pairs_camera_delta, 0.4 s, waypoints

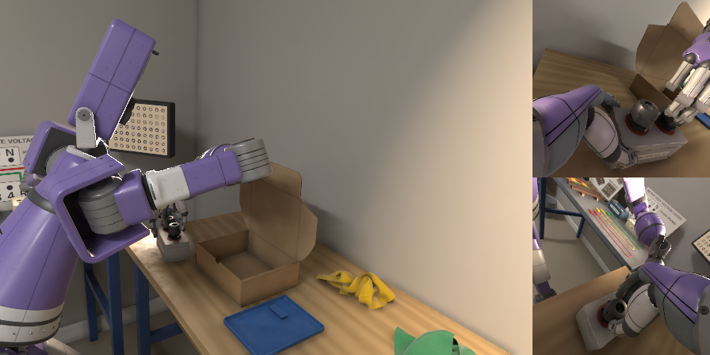R -291 149 1230, -6 96 29, -88 -18 43, 40, tips 15 19 124, 24 74 125, 7 74 125, -10 42 61. L -335 187 1323, 34 76 -56, -89 8 -44, 70, tips 15 -5 125, 23 -90 126, 6 -90 125, -10 -43 55. Base. Camera 626, 6 -96 -29

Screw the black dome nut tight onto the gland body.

R: position x=+0 y=+0 z=+0 rotation rx=+3.3 ry=-49.5 rz=-14.8 grip=+1 thumb thumb_x=+0 thumb_y=+0 thumb_z=+0 index index_x=+0 index_y=+0 index_z=+0 middle middle_x=+0 middle_y=-1 middle_z=+0 ring ring_x=+0 ring_y=-2 ring_z=+5 | L: position x=-1 y=+0 z=+0 rotation rx=-0.1 ry=+0.0 rz=+0.0 grip=-14 thumb thumb_x=+2 thumb_y=-32 thumb_z=-4 index index_x=-1 index_y=+15 index_z=+0 middle middle_x=-1 middle_y=+16 middle_z=-3 ring ring_x=+0 ring_y=+0 ring_z=+0 | base forward=+0 left=+0 turn_left=+0.0
